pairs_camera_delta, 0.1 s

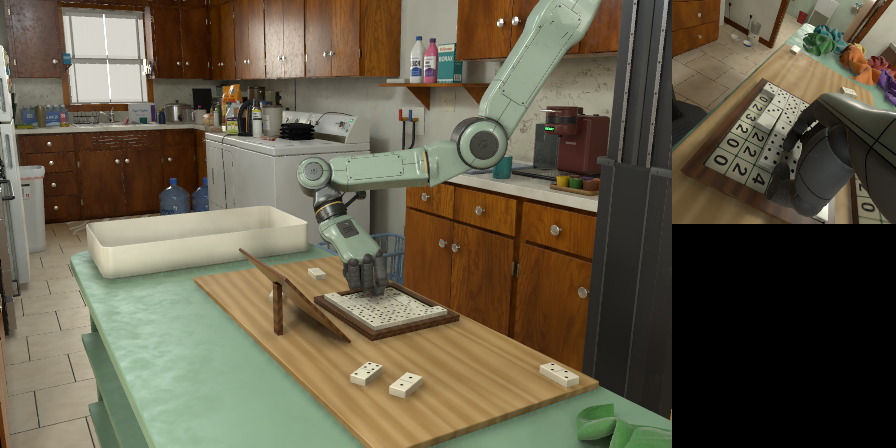R 65 140 1235, 15 93 32, 47 22 -85, 11, tips 22 35 129, 24 76 131, 8 54 76, -13 51 67. Camera 446, 0 -98 -22

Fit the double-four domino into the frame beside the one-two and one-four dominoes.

position x=+0 y=-7 z=-2 grip=+3 thumb thumb_x=+0 thumb_y=-3 thumb_z=+0 index index_x=-1 index_y=+3 index_z=+0 middle middle_x=+0 middle_y=+0 middle_z=+2 ring ring_x=+0 ring_y=-1 ring_z=+2
